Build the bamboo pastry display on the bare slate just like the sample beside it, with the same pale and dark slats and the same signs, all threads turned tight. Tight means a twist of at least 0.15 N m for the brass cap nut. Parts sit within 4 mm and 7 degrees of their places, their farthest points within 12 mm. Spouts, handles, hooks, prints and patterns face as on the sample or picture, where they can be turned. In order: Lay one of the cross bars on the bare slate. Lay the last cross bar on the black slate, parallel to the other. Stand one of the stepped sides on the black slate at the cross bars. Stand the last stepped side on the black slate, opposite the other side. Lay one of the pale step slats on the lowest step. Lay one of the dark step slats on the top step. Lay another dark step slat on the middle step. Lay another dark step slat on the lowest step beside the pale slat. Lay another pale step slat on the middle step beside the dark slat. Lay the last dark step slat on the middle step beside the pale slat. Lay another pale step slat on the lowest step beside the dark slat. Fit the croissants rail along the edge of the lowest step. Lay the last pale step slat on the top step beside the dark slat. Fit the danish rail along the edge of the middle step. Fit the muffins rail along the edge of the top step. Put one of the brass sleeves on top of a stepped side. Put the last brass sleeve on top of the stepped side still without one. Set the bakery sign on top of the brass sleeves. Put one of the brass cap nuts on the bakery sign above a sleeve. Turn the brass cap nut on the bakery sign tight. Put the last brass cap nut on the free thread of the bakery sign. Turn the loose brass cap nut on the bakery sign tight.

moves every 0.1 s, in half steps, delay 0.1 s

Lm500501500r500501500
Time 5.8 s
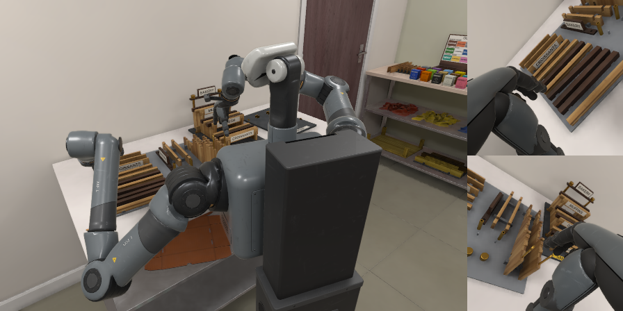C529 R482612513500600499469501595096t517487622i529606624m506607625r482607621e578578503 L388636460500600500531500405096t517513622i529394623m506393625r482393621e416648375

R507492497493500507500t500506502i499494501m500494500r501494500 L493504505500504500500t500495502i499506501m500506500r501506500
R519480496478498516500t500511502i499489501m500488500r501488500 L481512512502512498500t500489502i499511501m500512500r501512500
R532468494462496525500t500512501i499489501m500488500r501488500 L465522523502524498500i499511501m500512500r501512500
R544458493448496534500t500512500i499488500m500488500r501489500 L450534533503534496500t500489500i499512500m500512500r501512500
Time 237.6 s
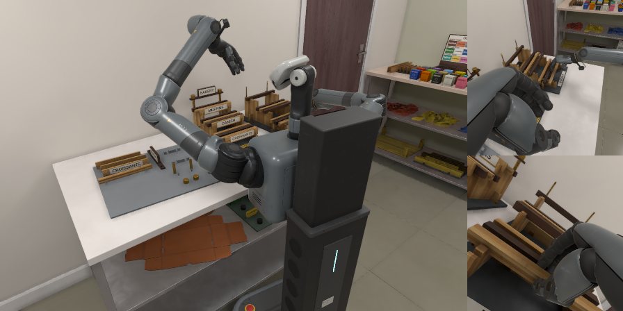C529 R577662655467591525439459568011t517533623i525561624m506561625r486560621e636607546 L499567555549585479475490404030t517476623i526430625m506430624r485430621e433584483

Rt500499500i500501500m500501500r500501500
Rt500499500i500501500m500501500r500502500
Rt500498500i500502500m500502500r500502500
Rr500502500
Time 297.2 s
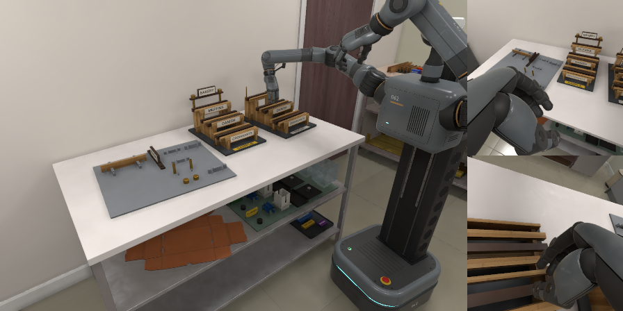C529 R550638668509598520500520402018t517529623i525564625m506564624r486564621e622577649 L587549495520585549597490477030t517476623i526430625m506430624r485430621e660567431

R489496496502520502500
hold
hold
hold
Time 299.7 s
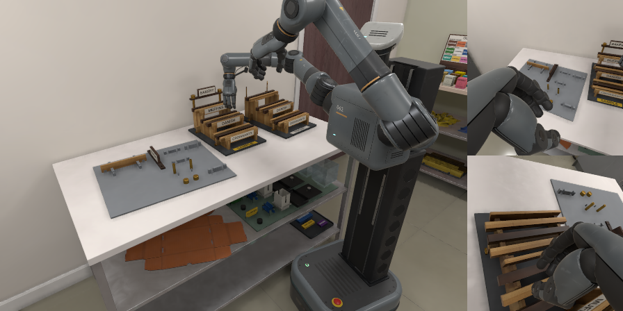C529 R493637648511598518481520404018t517529624i525564625m506564624r486564621e565577625 L521549473523585547595491471030t517476623i526430625m506430624r485430621e588567404

B549501524
R489502492 B556501527
L501500496 B562501528
R502498500 B564502530
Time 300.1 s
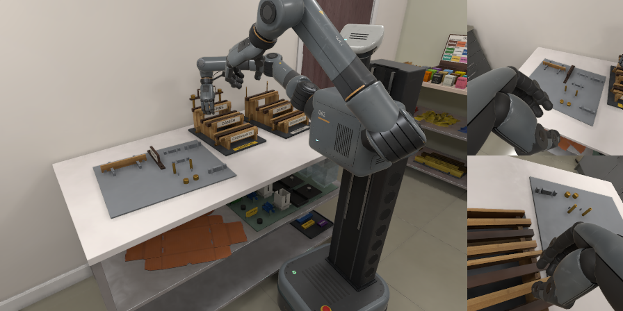C529 R460638627510598519489520403018t517529624i525564625m506564624r486564621e540577612 L502550454520585549597490478030t517476623i526430625m506430624r485430621e578567393

B565502530
B562502528
B556501524
B549501522
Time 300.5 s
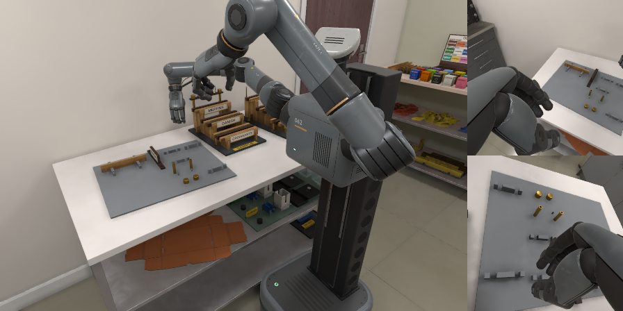C529 R426638599508598520498521402018t517529624i525564625m506564624r486564621e506577592 L483550431515585551599490487030t517476623i526430625m506430624r485430621e564567377

B539501518
R507498506 L507496507 B528501513
B516500506
hold
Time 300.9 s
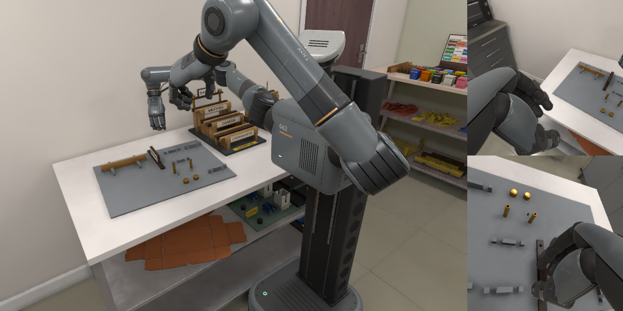C529 R408638583507597521503521402018t517529624i525564625m506564624r486564621e486577577 L473550417513585552599490492030t517476623i526430625m506430624r485430621e556567367

hold
L507496506
hold
hold
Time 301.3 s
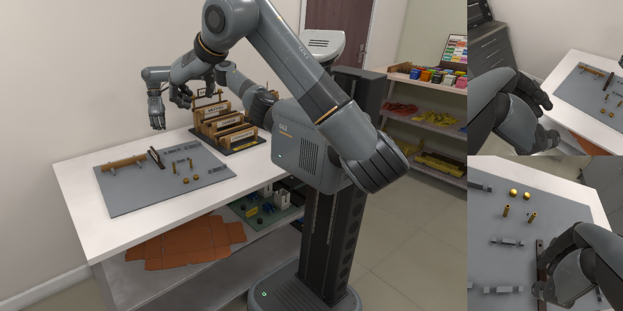C529 R409638584507598520502520402018t517529624i525564625m506564624r486564621e485577577 L474549419513585551599490492030t517476623i526430625m506430624r485430621e555567366

hold
hold
hold
hold
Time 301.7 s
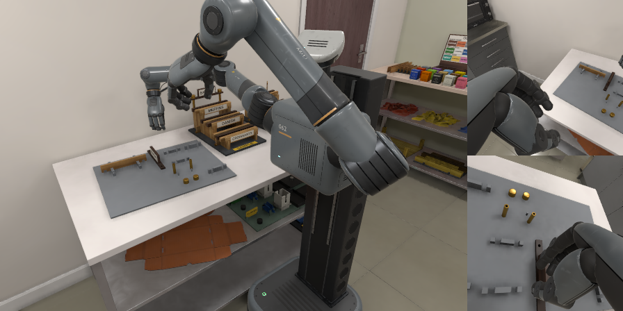C529 R409638583507598521502521402018t517529624i525564625m506564624r486564621e485577577 L474549418513585551599490492030t517476623i526430625m506430624r485430621e555567366

hold
R487504493500518500500
R474508487502540500500
R463512480504560501500
